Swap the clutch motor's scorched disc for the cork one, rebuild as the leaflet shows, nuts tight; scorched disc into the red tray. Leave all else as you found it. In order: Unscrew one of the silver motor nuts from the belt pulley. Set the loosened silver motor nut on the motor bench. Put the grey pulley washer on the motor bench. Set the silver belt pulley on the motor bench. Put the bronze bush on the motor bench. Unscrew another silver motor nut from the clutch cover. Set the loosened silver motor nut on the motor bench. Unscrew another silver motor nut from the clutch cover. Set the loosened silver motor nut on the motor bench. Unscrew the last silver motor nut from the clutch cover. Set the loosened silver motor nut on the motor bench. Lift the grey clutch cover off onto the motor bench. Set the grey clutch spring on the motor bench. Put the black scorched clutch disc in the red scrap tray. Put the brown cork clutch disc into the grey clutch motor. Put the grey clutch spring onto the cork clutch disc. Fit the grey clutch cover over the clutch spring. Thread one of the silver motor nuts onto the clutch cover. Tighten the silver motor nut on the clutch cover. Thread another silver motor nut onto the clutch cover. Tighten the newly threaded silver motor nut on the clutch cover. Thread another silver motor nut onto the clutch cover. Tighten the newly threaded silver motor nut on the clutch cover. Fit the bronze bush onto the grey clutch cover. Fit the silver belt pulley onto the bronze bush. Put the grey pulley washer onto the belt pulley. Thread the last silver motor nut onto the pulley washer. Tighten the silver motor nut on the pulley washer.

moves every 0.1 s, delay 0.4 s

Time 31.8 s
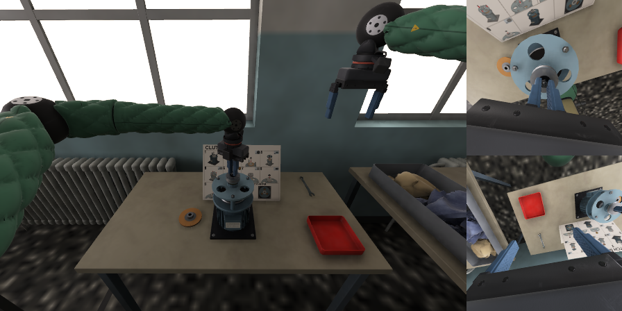C531 R583544377500600500400500501110e669510286 L497606392500600499588500452012e379536351 E500530

L499499499500446500500e505493501
L498499499500445500500
L498499499500446500500e505494501
L498499499500446500500
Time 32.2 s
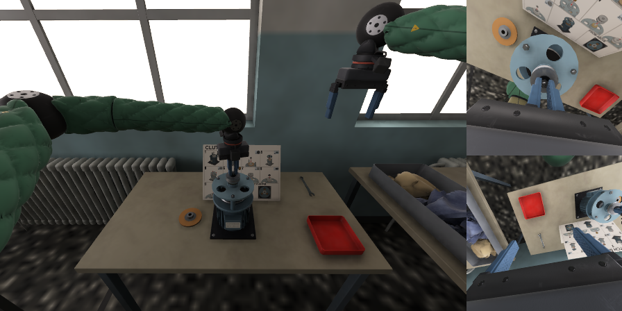C531 R583543377500600500400500501110e669510287 L497606393500600500594500533012e379532351 E500530

L499499499500445500500e506493501
L499499499500446500500
L499499498500446500500e507492501
L498499498500446500500
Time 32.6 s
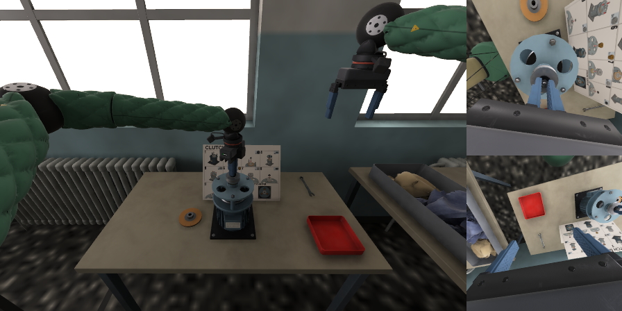C531 R583544377500600500400500501110e669510286 L497606393500600500540500592012e380528350 E500530

L498499498500447500500e508491501
L498499498500447500500
L499499498500446500500e509491501
L499499498500445500500
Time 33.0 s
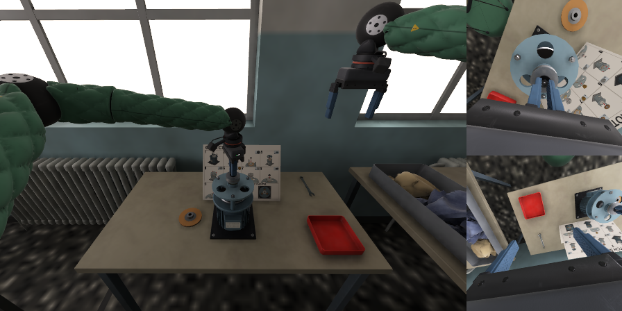C531 R583543377500600500400500501110e669510286 L497606393500600500458500591012e381523349 E500530

L499499498500446500500e511489501
L499499498500446500500
L499499498499446500500e512489501
L499499498499446500500
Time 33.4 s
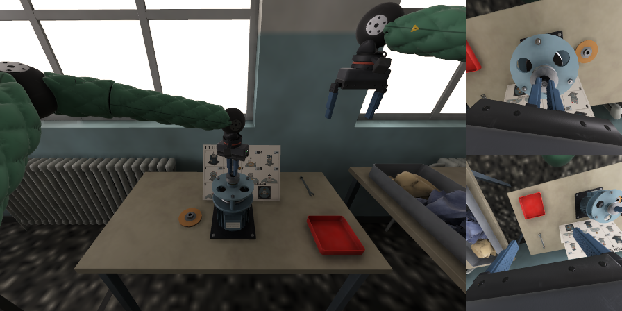C531 R583544377500600500400500501110e669510286 L497606393500600500409500541012e383517348 E500530

L499499498500446500500e513488500
L499499498500446500500
L499499498500453500500e513489500
L499499498500474500500
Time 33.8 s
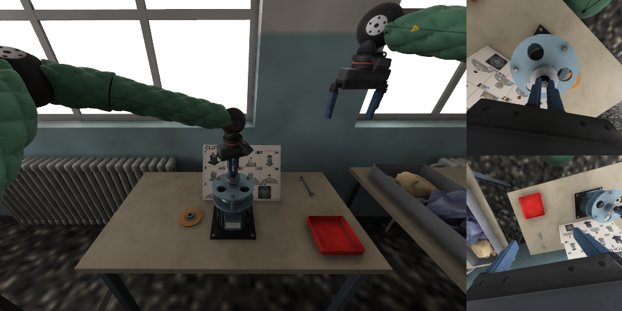C531 R583544377500600500400500501110e669510286 L497606393500600500413500451012e386511347 E500530

hold
L499499498500499500500
hold
hold
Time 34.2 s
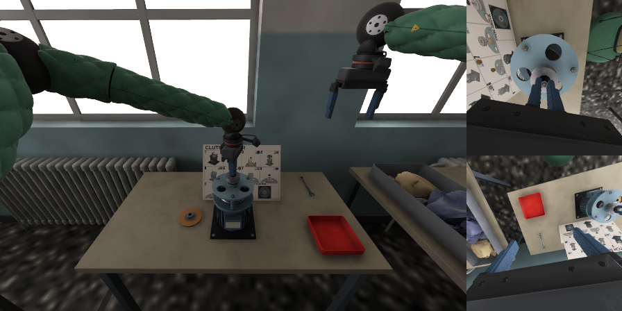C531 R583543377500600500400500501110e669510286 L497606393500600500473500404012e389503345 E500530

L499499498500501500510
L499499498500501500508
hold
hold
L499498500500507500500
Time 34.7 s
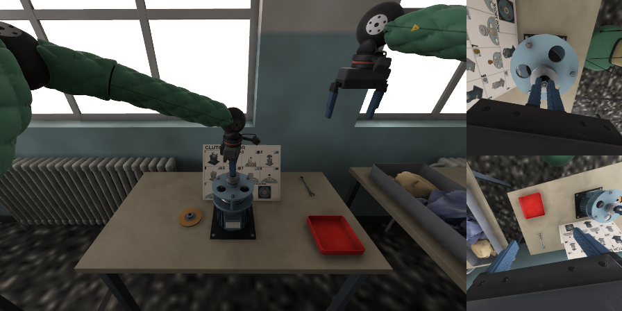C531 R583543377500600500400500501110e669509286 L497606393500600500481500402012e390502344 E500530

L499498500500528500500
L499499499500546500500e496521508
L499499499500553500500
L499498499500554500500e496521508
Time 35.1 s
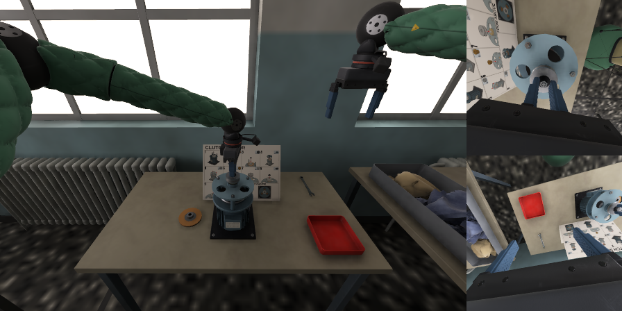C531 R583543377500600500400500501110e669509286 L497606392500600500481500402020e390502344 E500530

L499499498500556500500
L499499498500554500500e498519507
L499500499500553500500
L499498499500555500500e499518506
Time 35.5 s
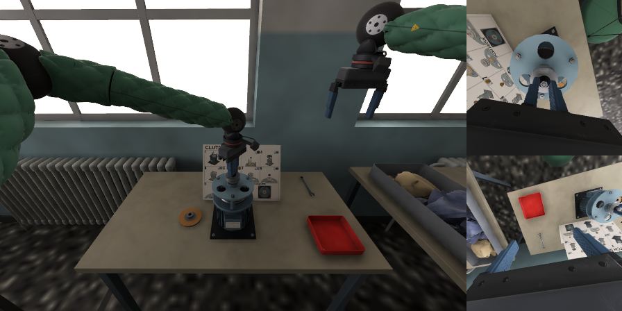C531 R583543377500600500400500501110e669509286 L497606393500600500429500429020e387508346 E500530

L498499499500555500500
L499498499500553500500e501517506
L499499499500554500500
L499499499500554500500e502517506
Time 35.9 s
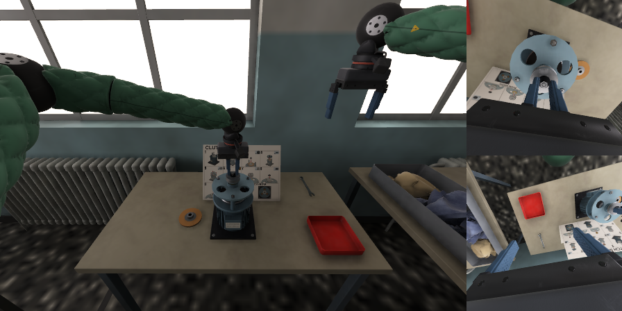C531 R583544377500600500400500501110e669510286 L497606392500600500400500506020e384516348 E500530

L499499499500555500500
L499499498500554500500e502514505
L499498499500554500500
L499498499501555500500e503514505
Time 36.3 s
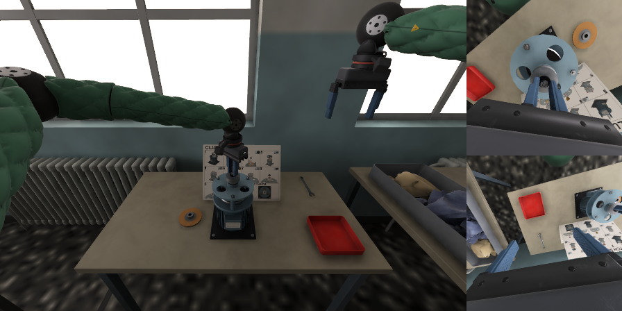C531 R583544377500600500400500501110e669510286 L497606392500600500437500578020e381522349 E500530

L499499499500554500500
L499498499500554500500e502512504
L499499499500555500500
L499499498500547500480e503512504
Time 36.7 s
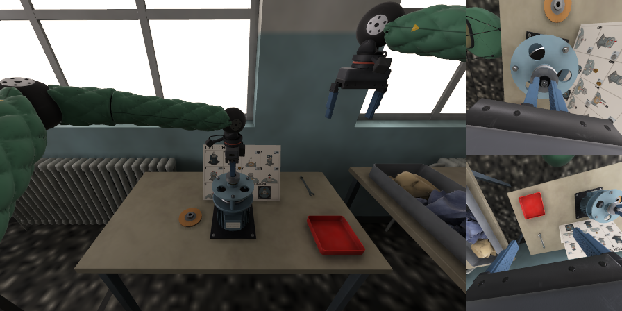C531 R583544377500600500400500501110e669510286 L497606392500600500517500599020e380527350 E500530

L499500498500527500500
hold
L499498499500501500500
L499498499500493500500
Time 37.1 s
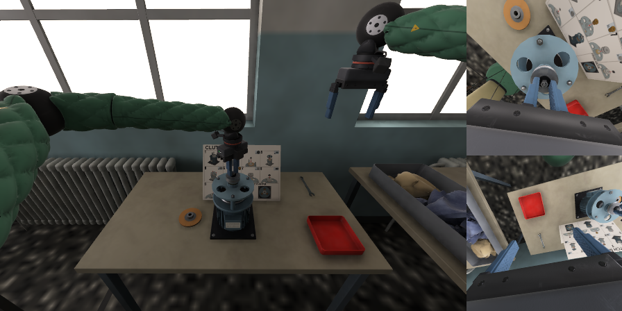C531 R583544377500600500400500501110e669510286 L497606393500600500584500554020e379531350 E500530

L499498499500473500500e504499502
L499498499501455500500
L499498499501448500500e505493501
L498498499500447500500
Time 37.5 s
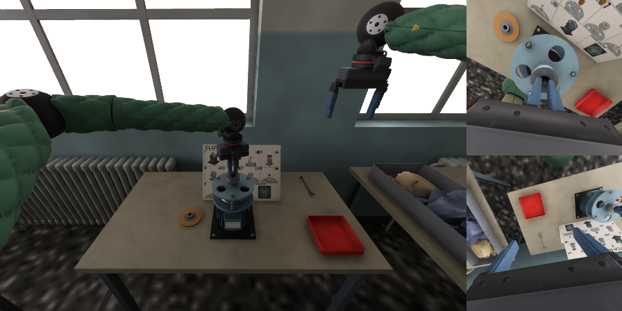C531 R583543377500600500400500501110e669509286 L497606392500600499595500532012e379532350 E500530

L498498499500446500500e505494501
L498498499500447500500e507492501
L499498499500447500500
L499498498500446500500e506493501
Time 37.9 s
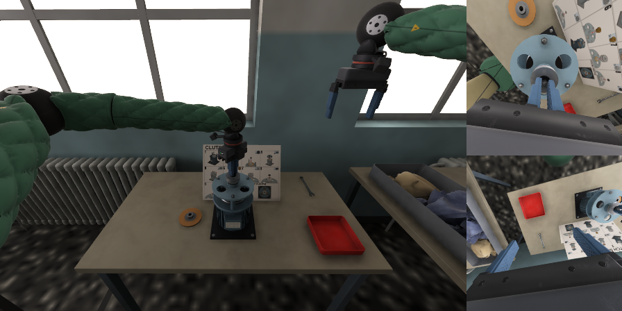C531 R583544377500600500400500501110e669510286 L497606392500600500561500579012e380529350 E500530

L499498498500447499500
L499498498500447500500e508491501
L498498498500448500500
L499498498500447500500e509491501
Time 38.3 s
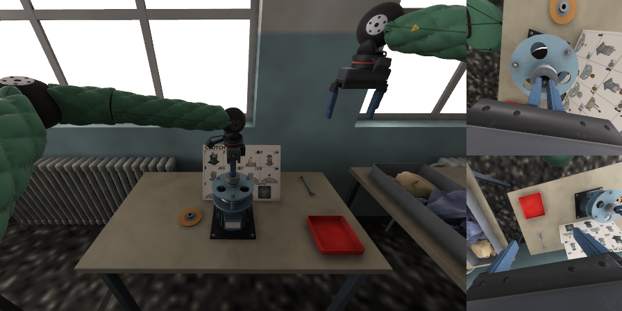C531 R583543377500600500400500501110e669510286 L497606393500600500484500599012e381525349 E500530

L499498498500447500500
L499498498500447500500e510490501
L499498498500447500500
L499498498500445500500e511488500
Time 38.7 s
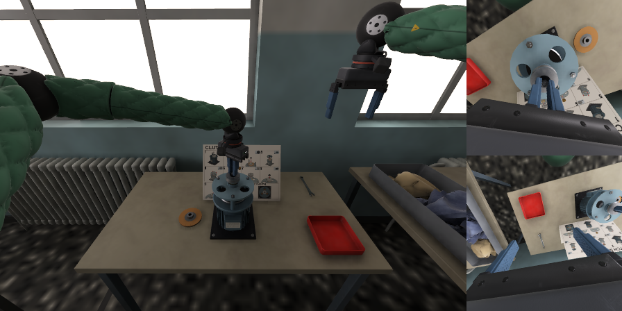C531 R583544377500600500400500501110e669510286 L497606392500600500417500555012e382520348 E500530

L499498498500444499500
L499498498500445500500e512488500
L499498498500444500500e514485500
L499498498500444500500
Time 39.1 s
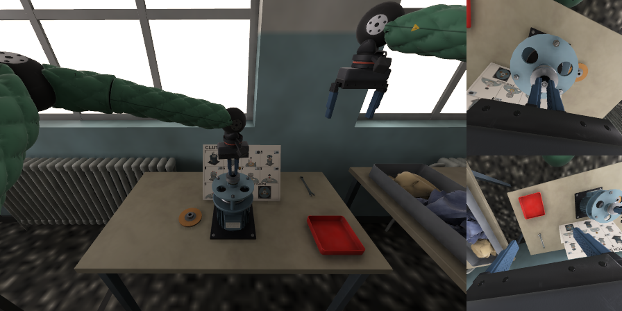C531 R583543377500600500400500501110e669510286 L497606392500600500403500478012e385514347 E500530

L499497498500456500500e512490500
L499496499500479500500
L499496499
hold
